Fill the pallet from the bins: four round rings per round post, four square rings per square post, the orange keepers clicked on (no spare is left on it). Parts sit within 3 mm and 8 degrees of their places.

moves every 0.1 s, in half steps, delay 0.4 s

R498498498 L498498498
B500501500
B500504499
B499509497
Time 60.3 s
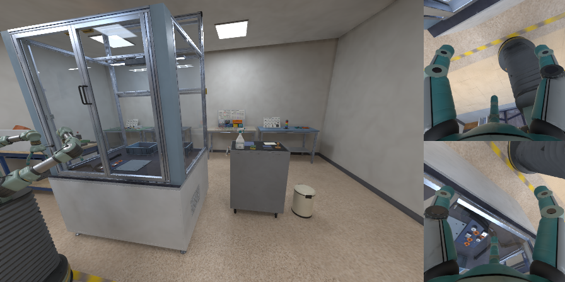C515 R201608533500600500400500505142t500418647i571541647m429541647e250574490 L111614551500600500600500495142t500582647i571459647m429459647e050570519

B499514496
B499519495
B499523494
B499527493
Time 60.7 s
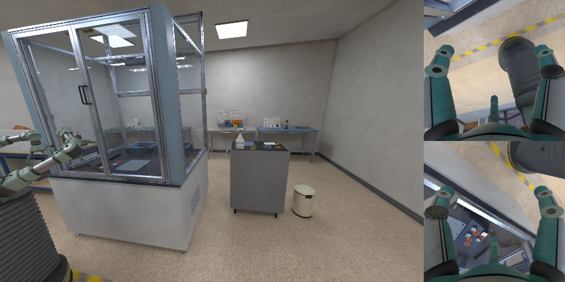C515 R200608533499600500400500506142t500418647i571541647m429541647e249574490 L110614552500600500600500494142t500582647i571459647m429459647e049570519

B499531492
B498536491
B498540490
B498544488
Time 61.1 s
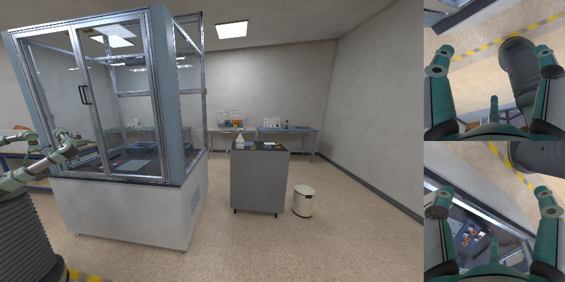C515 R192608532500600500400500507142t500418647i571541647m429541647e240574488 L103614552500600500600500493142t500582647i571459647m429459647e041570521

B498548487
B498551487
B498554486
B497558485
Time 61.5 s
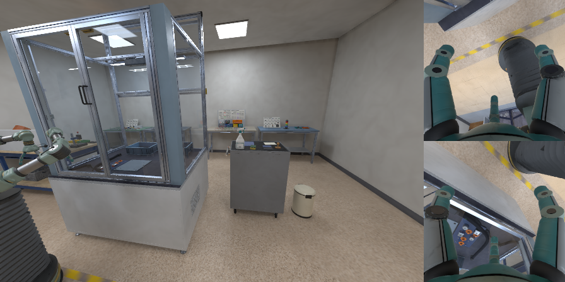C515 R179608530500600500401500511142t500418647i571541647m429541647e225574485 L090614553500600500599500490142t500582647i571459647m429459647e027570524

B497561484
B497564483
B497566482
B497569482
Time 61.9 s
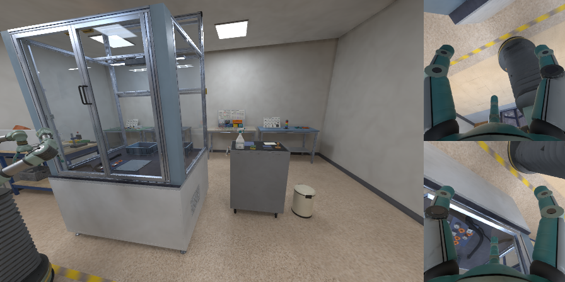C515 R160608529500600500401500515142t500418647i571541647m429541647e205574481 L073614555500600500599500486142t500582647i571459647m429459647e008570528

B498571482
B497572481
B497574481
B497575480
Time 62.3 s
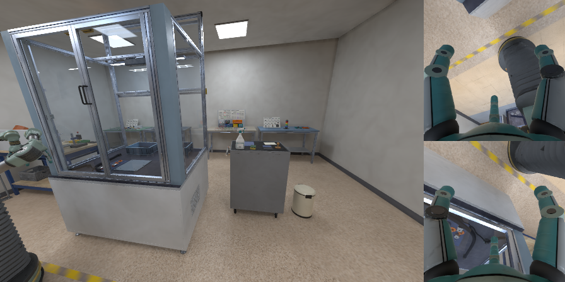C515 R134608528500600500402500520142t500418647i571541647m429541647e180574478 L048614559500600500598500480142t500582647i571459647m429459647e000570535

B497576480
B497577480
B497578480
B497578479
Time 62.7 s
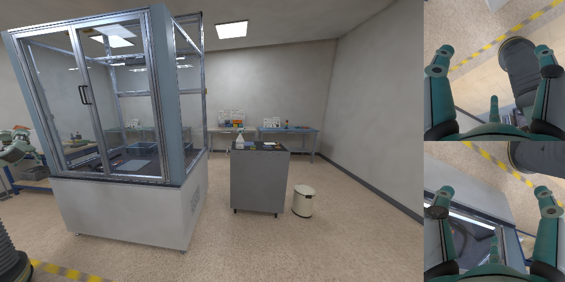C515 R112608528500600500403500525142t500418647i571541647m429541647e151574476 L027614564500600500597500475142t500582647i571459647m429459647e000570544

B497577479
B498577480
B498577480
B497576480
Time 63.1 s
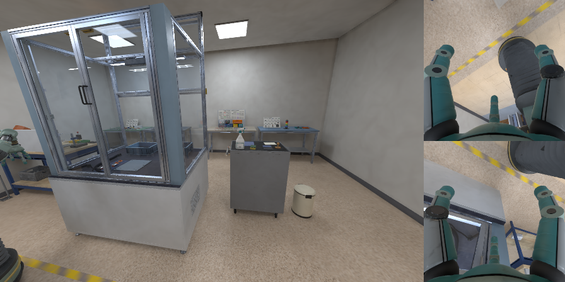C515 R084608530500600500405500531142t500418647i571541647m429541647e121574476 L002614571500600500595500469142t500582647i571459647m429459647e000570555

B497574480
B497572481
B497571482
B497569482
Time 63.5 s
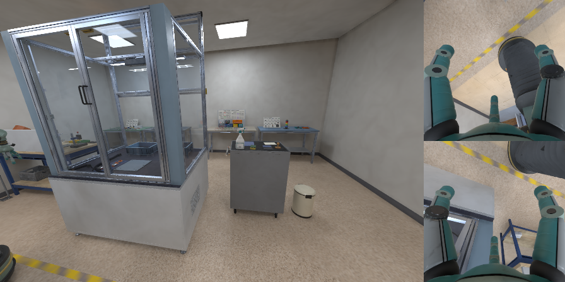C515 R055608534500600500407500537142t500418647i571541647m429541647e091574477 L000614580500600500593500463142t500582647i571459647m429459647e000570568

B497567482
B497564483
B497562484
B498559485
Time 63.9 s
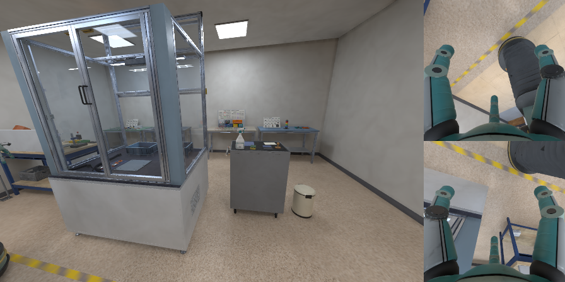C515 R031608539500600500409500542142t500418647i571541647m429541647e064574480 L000614589500600500591500458142t500582647i571459647m429459647e000570580

B498556485
B498552486
B498548487
B498545488
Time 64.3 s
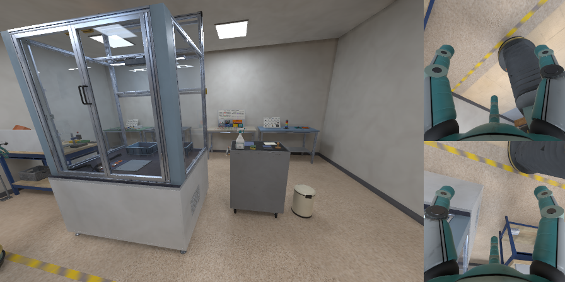C515 R012608543500600500411500546142t500418647i571541647m429541647e040574484 L000614597500600500589500454142t500582647i571459647m429459647e000570593

B498541489
B498537491
B498532492
B499528492
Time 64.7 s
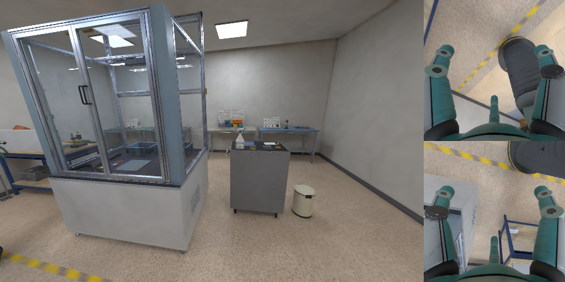C515 R000608548500600500413500550142t500418647i571541647m429541647e021574488 L000614605500600500587500451142t500582647i571459647m429459647e000570603

B499524493
B499520495
B499515497
B499510497
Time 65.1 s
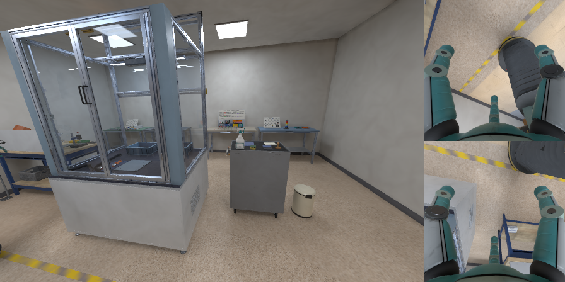C515 R000608552500600500415500552142t500418647i571541647m429541647e008574491 L000614611500600500586500448142t500582647i571459647m429459647e000570610

B500506498
hold
hold
hold
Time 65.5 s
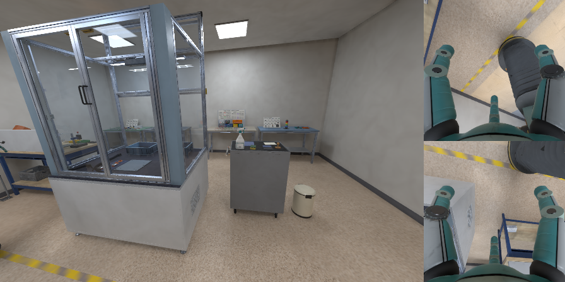C515 R000608554500600500415500553142t500418647i571541647m429541647e002574492 L000614613500600500585500447142t500582647i571459647m429459647e000570614

hold
hold
hold
hold
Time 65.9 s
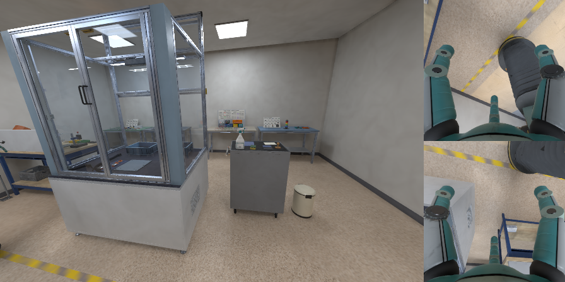C515 R000608554500600500415500553142t500418647i571541647m429541647e002574492 L000614613500600500585500447142t500582647i571459647m429459647e000570614

hold
hold
B501497498
B503491495
B506483491
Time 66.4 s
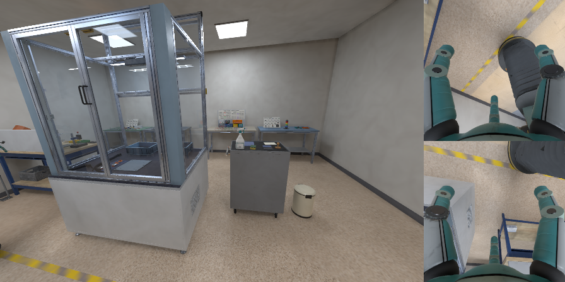C515 R000608554500600500415500553142t500418647i571541647m429541647e002574492 L000614613500600500585500447142t500582647i571459647m429459647e000570614

B508475486
B510468482
B512462478
B514456475
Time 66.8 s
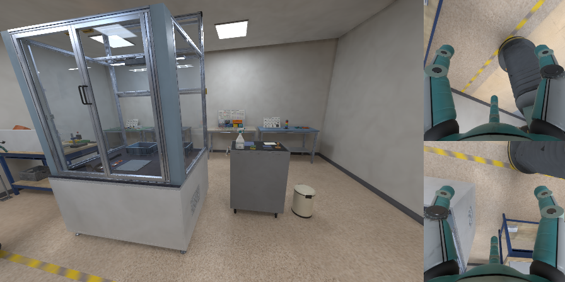C515 R000607552500600500416500554142t500418647i571541647m429541647e005574490 L000614612501600500584499446142t500582647i571459647m429459647e000570614

B515450472
B516445469
B518440466
B519436464
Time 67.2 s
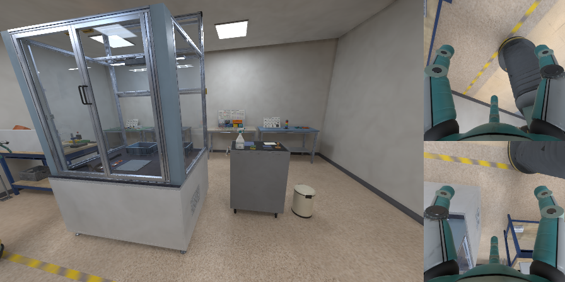C515 R006608538500600500420500560142t500418647i571541647m429541647e020574477 L000614603500600500580500440142t500582647i571459647m429459647e000570611

B520433463
B520431462
B521430460
B521429460
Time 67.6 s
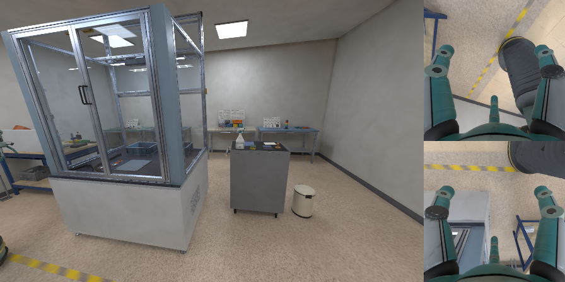C515 R031608520500600500426500567142t500418647i571541647m429541647e043574455 L000614590500600500575500433142t500582647i571459647m429459647e000570603

B521430460
B521431461
B520432462
B519434464
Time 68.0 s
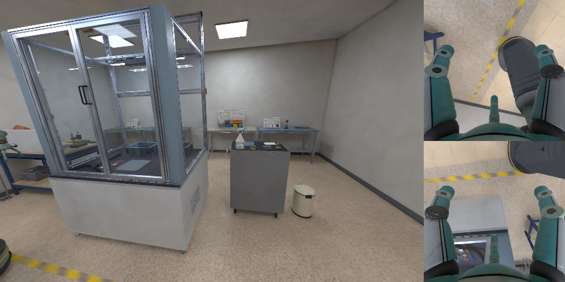C515 R062608492500600500434500575142t500418647i571541647m429541647e066574426 L012614569500600500566500425142t500582647i571459647m429459647e000569589

B518438465
B517443467
B516448470
B515453474
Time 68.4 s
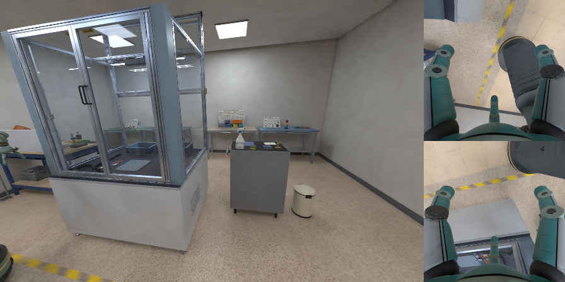C515 R089608462500600500443500582142t500418647i571541647m429541647e086574396 L048614543500600500558500418142t500582647i571459647m429459647e000569571

B513459477
B511465480
B509472484
B507479489
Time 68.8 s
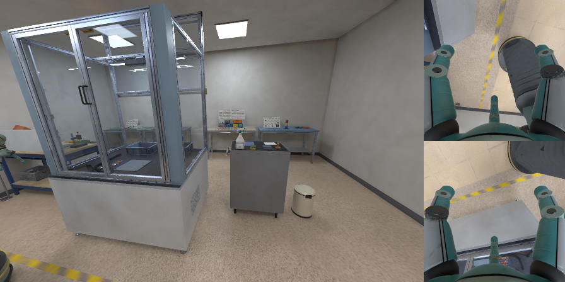C515 R108608435500600500450500587142t500418647i571541647m429541647e099574371 L074614520500600500550500413142t500582647i571459647m429459647e013569554

B504487493
hold
B501499499
B504498499
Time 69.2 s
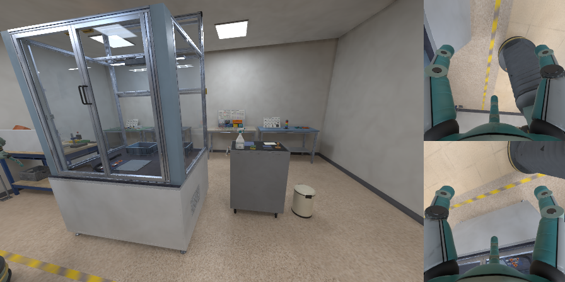C515 R118608420499600500454499589142t500418647i571541647m429541647e105574356 L088614507500600500546500411142t500582647i571459647m429459647e029570544

B507496499
B510494499
B512492499
B515491498
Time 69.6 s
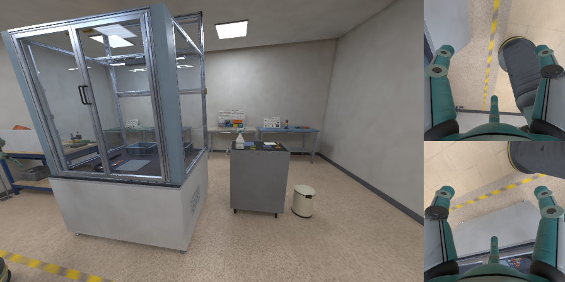C515 R118607419500600500455500589142t500418647i571541647m429541647e106574355 L089614506500600500545500411142t500582647i571459647m429459647e031570543

B518489498
B521487498
B524486498
B526484497
